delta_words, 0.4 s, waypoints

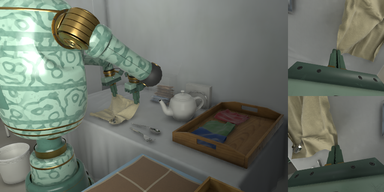R -59 417 1181, 1 99 15, 71 -11 69, 2. L -191 413 1314, 16 99 3, -67 13 -73, 2. Base. Camera 495, -1 31 95, 100 5 0

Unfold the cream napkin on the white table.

R right 26 down 25 away 27 tipaway 3 tipright 3 open 1 L right 26 down 24 away 27 tipaway 3 tipright 3 open 1
